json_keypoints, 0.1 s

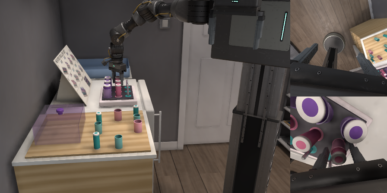R -46 -799 79, 0 0 -100, -21 -98 0, 55. L 457 -8 480, 0 0 -100, 0 -100 0, 110. Base. Camera 1235 196 622, -79 -49 -37, -53 85 0
{"right": {"points": [-46.2, -798.9, 198.7, -37.8, -762.1, 78.8, -53.8, -834.9, 78.5]}, "left": {"points": [457.3, -7.7, 599.7, 457.2, -72.5, 479.6, 457.2, 57.5, 479.8]}, "base": [0.0, 0.0, 0.000]}

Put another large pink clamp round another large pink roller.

{"right": {"points": [-44.2, -796.9, 238.3, -35.9, -760.2, 118.4, -52.0, -833.0, 118.2]}, "left": {"points": [457.2, -7.1, 599.8, 457.2, -72.0, 479.8, 457.2, 58.0, 479.8]}}
